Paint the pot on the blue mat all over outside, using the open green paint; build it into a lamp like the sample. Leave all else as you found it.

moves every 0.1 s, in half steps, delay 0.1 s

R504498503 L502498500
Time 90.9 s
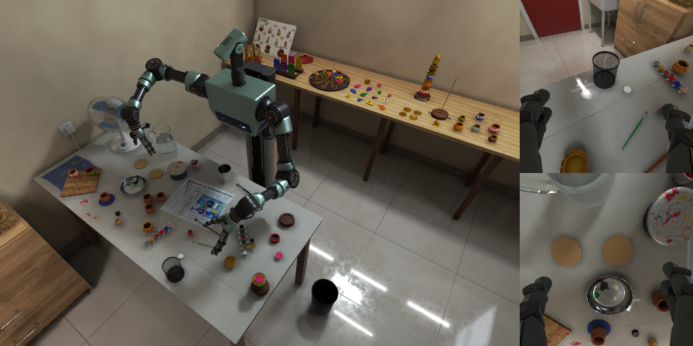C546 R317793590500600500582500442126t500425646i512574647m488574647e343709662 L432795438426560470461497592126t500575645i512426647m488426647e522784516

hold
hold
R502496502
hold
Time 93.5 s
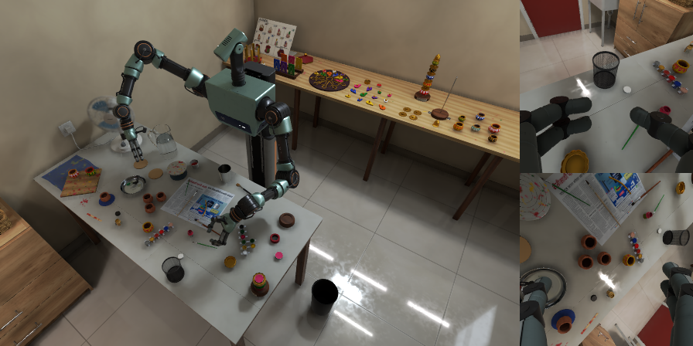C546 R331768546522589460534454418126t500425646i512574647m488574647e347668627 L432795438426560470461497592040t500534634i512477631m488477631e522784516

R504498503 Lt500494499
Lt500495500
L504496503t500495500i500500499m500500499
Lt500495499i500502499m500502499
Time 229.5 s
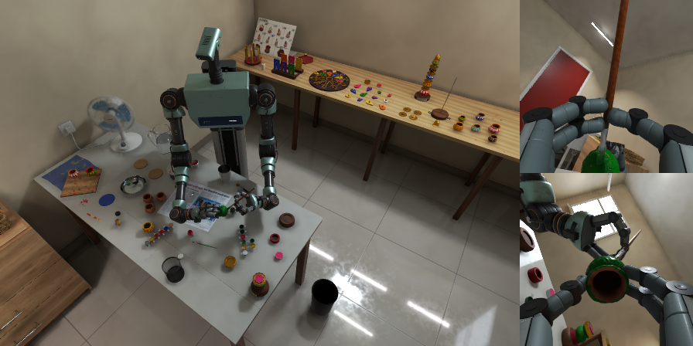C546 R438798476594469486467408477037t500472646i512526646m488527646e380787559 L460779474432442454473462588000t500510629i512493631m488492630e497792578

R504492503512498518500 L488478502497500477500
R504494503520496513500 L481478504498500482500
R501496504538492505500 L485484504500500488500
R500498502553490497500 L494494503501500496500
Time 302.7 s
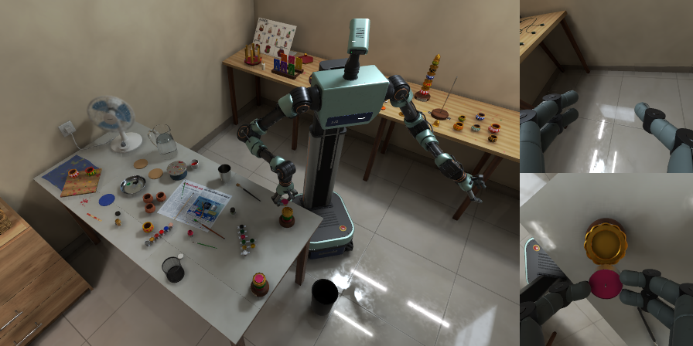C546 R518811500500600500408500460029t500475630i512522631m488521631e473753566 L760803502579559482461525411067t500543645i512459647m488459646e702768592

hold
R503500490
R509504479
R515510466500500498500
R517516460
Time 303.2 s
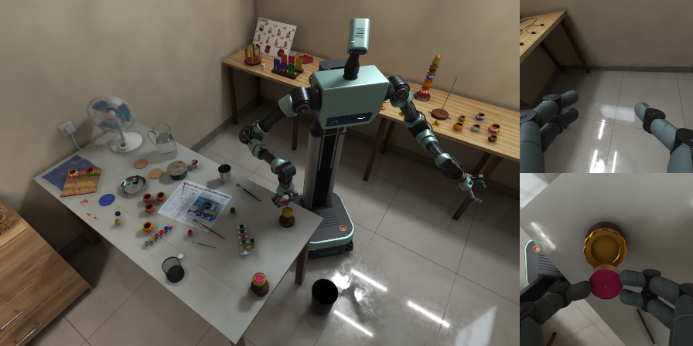C546 R518812497500600500408500460029t500475630i512522631m488521631e477758565 L760803502579559482461525411067t500543645i512459647m488459646e702768592

R514522472
R506524489500500500500
R500520498
R498514502
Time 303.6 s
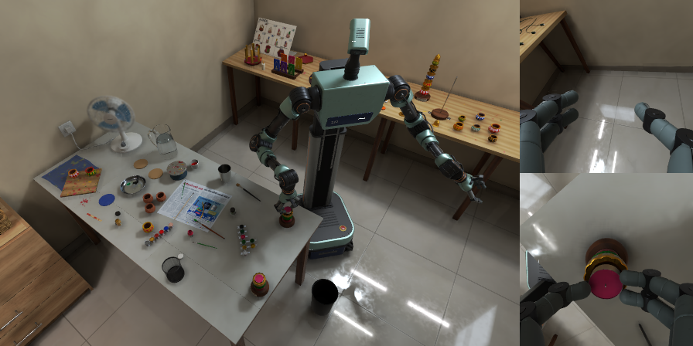C546 R521817491501600501408501460029t500475630i512522631m488521631e489768563 L760804502579559482461525411067t500543645i512459647m488459646e702768592

R498508502
R500504502
hold
R500500502
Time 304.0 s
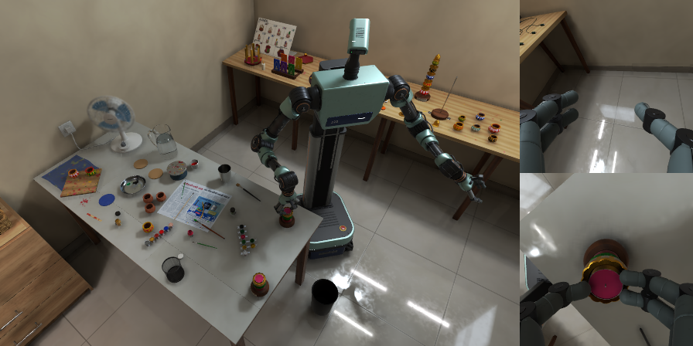C546 R521819491501600500408501460029t500475630i512522631m488521631e490770564 L760803502579559482461525411067t500543645i512459647m488459646e702768592

hold
hold
Rt500504499i500497499m500497499
Rt500500499i500499500m500499500
Rt500498500i500502500m500502500
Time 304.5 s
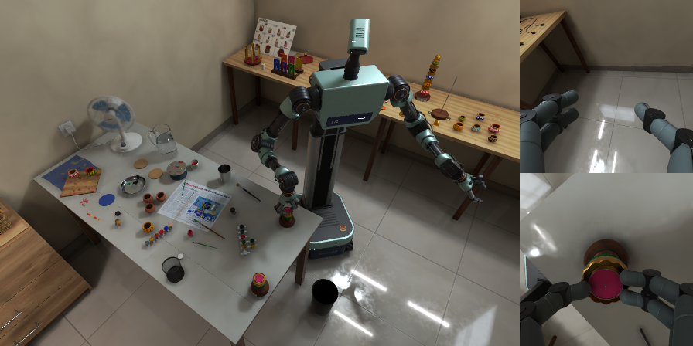C546 R521819491501600500408501460029t500475630i512522631m488521631e490770564 L760803502579559482461525411067t500543645i512459647m488459646e702768592

Rt500497500i500503500m500503500
Rt500495500i500505500m500506500
Rt500497500i500505500
hold
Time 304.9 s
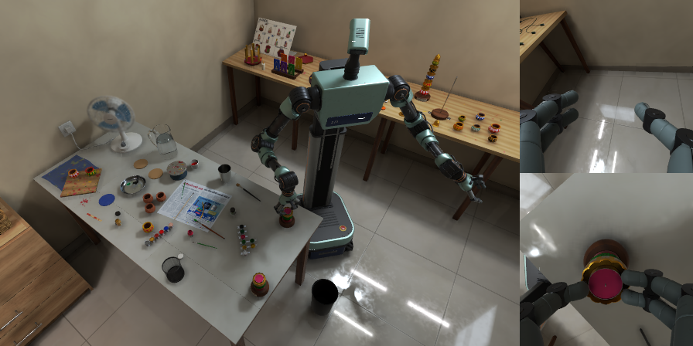C546 R521819491501600500408501460034t500472630i512524631m488524631e490770564 L760804502579559482461525411067t500543645i512459647m488459646e702768592

hold
Rt500501500
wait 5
R500492502
R500480502
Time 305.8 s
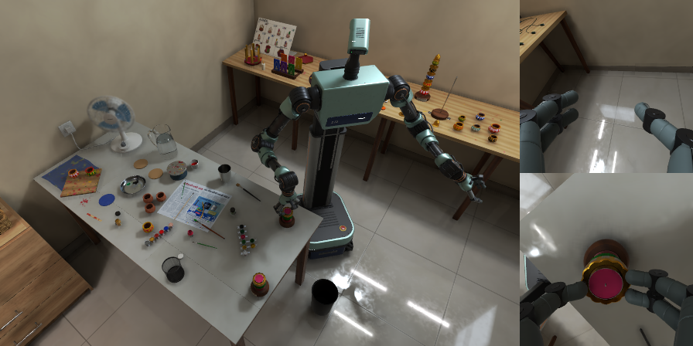C546 R521819491501600500408501460039t500472630i512528631m488527631e490770564 L760803502579559482461525411067t500543645i512459647m488459646e702768592

R500460502500502500500
R499442504500504500500
R500440514500512500500
R502450527500524500500
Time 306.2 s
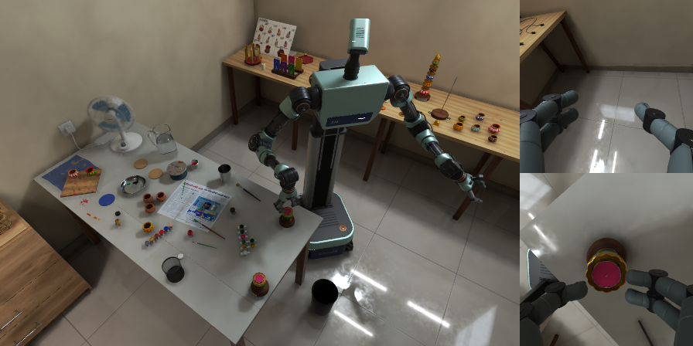C546 R521811491501600500408501461039t500472630i512528631m488527631e486766562 L760804502579559482461525411067t500543645i512459647m488459646e702768592

R505464535502532500500
R507470539502536500500
R507472539500538500500
R507470539500538500500
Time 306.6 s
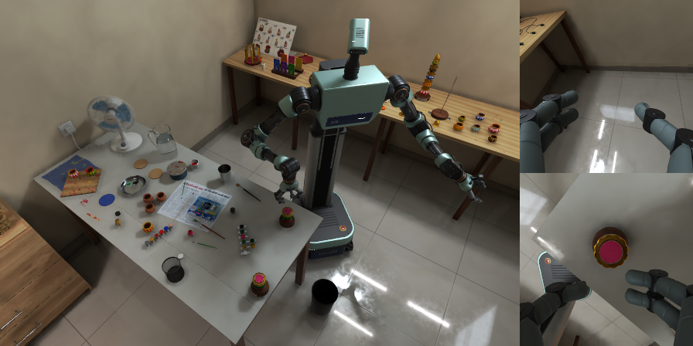C546 R522803498500600500402500482039t500472630i512528631m488527631e477757562 L760803502579559482461525411067t500543645i512459647m488459646e702768592

R505470537500538500500
R505472537500536500500
R504478531500530500500
R503484521500522498500
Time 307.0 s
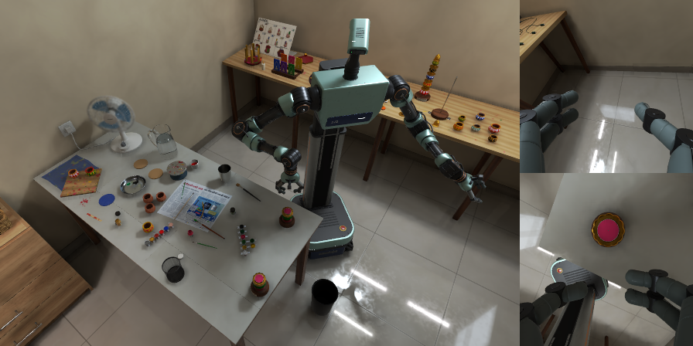C546 R524797505500600500400500510039t500472630i512528631m488527631e466742560 L760803502579559482461525411067t500543645i512459647m488459646e702768592

R502490512502512498500
hold
hold
hold
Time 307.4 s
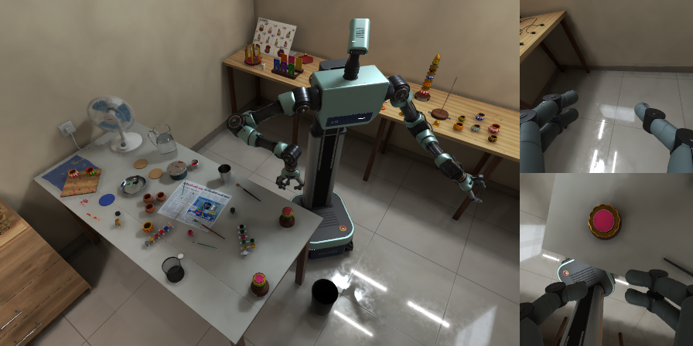C546 R524795508500600500402500520039t500472630i512528631m488527631e462732557 L760804502579559482461525411067t500543645i512459647m488459646e702768592

hold
hold
hold
hold
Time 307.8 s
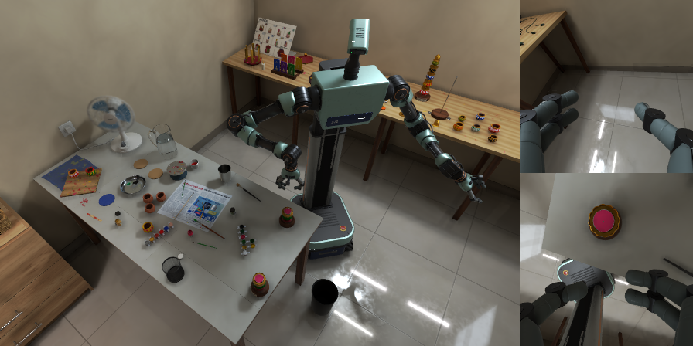C546 R524795508500600501402500520039t500472630i512528631m488527631e462732557 L760803502579559482461525411067t500543645i512459647m488459646e702768592

hold
hold
hold
hold
